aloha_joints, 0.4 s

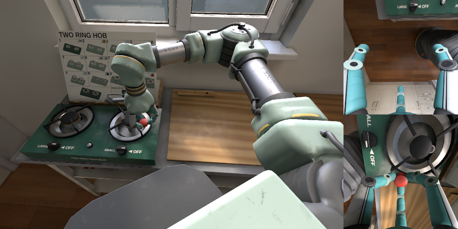R joints 96 27 -95 109 -119 104 -80, 450 -86 128, 0 0 -100, 63 -78 0, 25, tips 0 -21 146, 18 10 146, -17 10 146. L joints 125 64 -103 106 -117 129 -93, 419 370 286, 0 0 -100, 0 -100 0, 142, tips 0 82 147, 71 -41 147, -71 -41 147. Torso joints 308. Base. Head -25 49. Camera 97 -32 561, 59 -28 -75, -43 -90 0
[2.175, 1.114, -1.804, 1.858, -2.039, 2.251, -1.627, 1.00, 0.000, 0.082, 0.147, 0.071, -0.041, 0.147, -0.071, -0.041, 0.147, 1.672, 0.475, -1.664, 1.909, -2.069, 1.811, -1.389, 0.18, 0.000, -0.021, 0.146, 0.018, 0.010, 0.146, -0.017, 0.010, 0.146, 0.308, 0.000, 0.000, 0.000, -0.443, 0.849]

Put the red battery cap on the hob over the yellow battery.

[2.176, 1.114, -1.803, 1.860, -2.038, 2.251, -1.626, 1.00, 0.000, 0.082, 0.147, 0.071, -0.041, 0.147, -0.071, -0.041, 0.147, 1.696, 0.115, -1.701, 1.607, -1.984, 1.741, -1.821, 0.07, 0.000, -0.006, 0.139, 0.000, -0.001, 0.136, 0.001, -0.001, 0.136, 0.308, 0.000, 0.000, 0.000, -0.443, 0.849]
